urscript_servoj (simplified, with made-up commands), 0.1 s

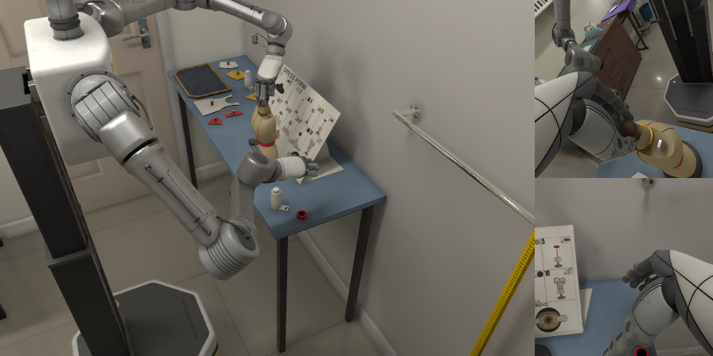R joints 25 47 -66 112 -18 -51 127, 593 -122 988, 34 56 -76, 92 -36 15, 100, tips 9 -7 134, 24 109 135, 7 109 135, -11 110 131. L joints 81 47 -81 87 129 -74 -87, 601 114 1117, 0 -1 -100, 70 72 -1, 19, tips 16 -32 134, 26 -69 135, 6 -66 135, -11 -46 60. Torso joints 910. Base. Camera 45 -1137 1916, 31 70 -64, 91 -42 -1
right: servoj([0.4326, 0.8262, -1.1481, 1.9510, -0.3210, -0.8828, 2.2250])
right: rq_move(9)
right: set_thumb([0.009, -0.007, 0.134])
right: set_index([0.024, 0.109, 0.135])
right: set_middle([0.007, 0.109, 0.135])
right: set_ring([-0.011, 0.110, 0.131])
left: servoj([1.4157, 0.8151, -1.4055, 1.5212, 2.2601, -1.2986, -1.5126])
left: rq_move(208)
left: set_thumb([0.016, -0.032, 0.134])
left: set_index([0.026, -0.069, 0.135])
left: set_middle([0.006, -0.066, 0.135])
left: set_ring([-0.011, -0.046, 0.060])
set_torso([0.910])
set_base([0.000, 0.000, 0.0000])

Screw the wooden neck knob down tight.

right: servoj([0.4322, 0.8269, -1.1478, 1.9521, -0.3213, -0.8823, 2.2252])
left: servoj([1.4493, 0.6906, -1.4133, 1.3955, 2.2310, -1.5751, -1.8494])
left: rq_move(245)
left: set_thumb([0.017, -0.056, 0.125])
left: set_index([0.024, -0.056, 0.131])
left: set_middle([0.006, -0.056, 0.130])
left: set_ring([-0.011, -0.045, 0.061])
set_base([0.000, 0.000, 0.0003])
